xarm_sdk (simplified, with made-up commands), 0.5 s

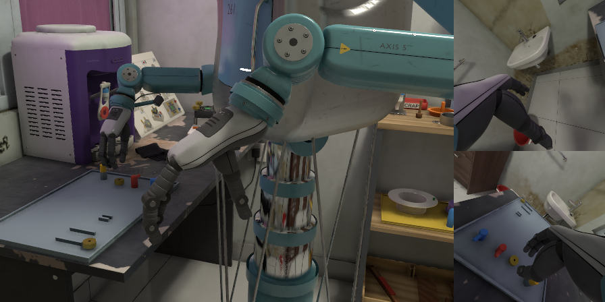R 314 -319 778, 0 0 -100, 72 70 0, 31, tips 15 24 124, 24 70 126, 7 70 125. L 350 340 921, 0 0 -100, -100 0 0, 96, tips 15 12 123, 21 -106 124, 4 -106 125. Base. Camera 533 788 1163, -41 -86 -31, -90 43 2
right.set_servo_cartesian([314.0, -319.5, 778.4, -179.9, -0.2, 134.1])
right.set_gripper_position(271)
right.move_thumb(15.3, 24.2, 124.1)
right.move_index(24.0, 69.9, 125.5)
right.move_middle(6.6, 69.8, 125.1)
left.set_servo_cartesian([350.4, 340.0, 921.4, 180.0, 0.0, -90.0])
left.set_gripper_position(850)
left.move_thumb(15.2, 12.0, 123.1)
left.move_index(21.2, -105.6, 124.3)
left.move_middle(4.1, -106.2, 125.3)
base.move(0.0, 0.0, 0.0)

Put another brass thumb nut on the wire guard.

right.set_servo_cartesian([317.5, -313.2, 766.1, -179.9, -0.1, 134.1])
right.set_gripper_position(274)
right.move_thumb(15.4, 24.1, 124.1)
right.move_index(24.2, 70.1, 124.7)
right.move_middle(6.5, 70.0, 124.9)
left.set_servo_cartesian([350.3, 340.0, 921.3, 180.0, 0.0, -90.0])
base.move(-0.1, -0.1, 0.0)
